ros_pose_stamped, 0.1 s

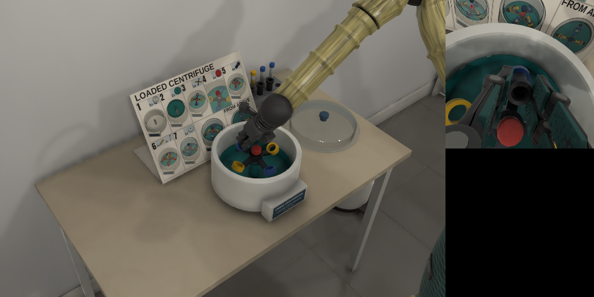R 714 -338 152, 37 -36 -86, -63 -77 5, 27. Base. Camera 508 734 1146, 19 -70 -69, -96 -27 1
pose: {position: {x: 0.7143, y: -0.3384, z: 0.1519}, orientation: {x: 0.910, y: -0.318, z: 0.241, w: 0.113}}
gripper: {position: 0.0275}
base: {forward: 0.0000, left: 0.0000, turn_left: 0.000}

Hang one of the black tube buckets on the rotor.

pose: {position: {x: 0.7228, y: -0.3448, z: 0.1336}, orientation: {x: 0.910, y: -0.318, z: 0.243, w: 0.112}}
gripper: {position: 0.0003}
base: {forward: 0.0002, left: 0.0000, turn_left: 0.000}
